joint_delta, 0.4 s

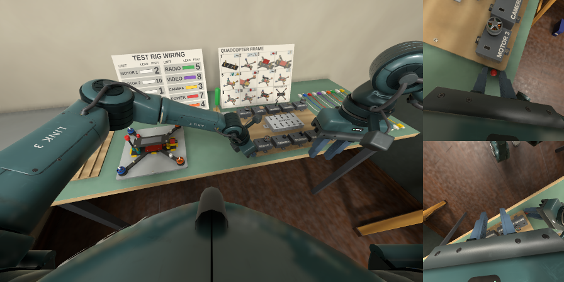R joints 95 74 -81 130 -80 100 67, 330 -284 186, 0 0 -100, 16 99 0, 28. L joints 88 0 -113 80 -98 36 17, 468 -162 19, 19 -50 -85, -94 -35 -1, 26. Torso joints 373. Base. Head 0 48. Camera 108 0 479, 67 0 -74, 0 -100 0

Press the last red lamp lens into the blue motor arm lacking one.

L500500500500500500500474 B500500500
